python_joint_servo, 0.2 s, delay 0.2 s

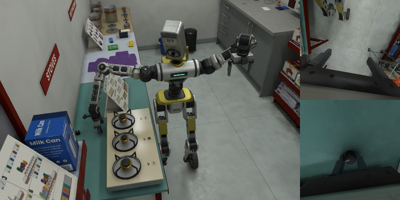R joints 64 111 -108 94 98 -47 -112, 160 -604 17, 0 0 -100, -100 -1 0, 34. L joints 163 53 -125 94 -48 115 -143, 330 310 490, 0 0 -100, 0 100 0, 110. Torso joints 433. Base. Camera 1514 -320 1285, -79 6 -61, 13 99 -6
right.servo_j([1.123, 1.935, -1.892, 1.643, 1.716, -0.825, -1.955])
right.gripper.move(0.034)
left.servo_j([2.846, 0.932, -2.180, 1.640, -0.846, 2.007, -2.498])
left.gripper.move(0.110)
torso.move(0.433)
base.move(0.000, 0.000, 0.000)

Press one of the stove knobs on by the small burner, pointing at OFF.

right.servo_j([1.117, 1.964, -1.714, 1.694, 1.693, -0.993, -1.890])
right.gripper.move(0.000)
left.servo_j([2.844, 0.930, -2.180, 1.638, -0.846, 2.006, -2.499])
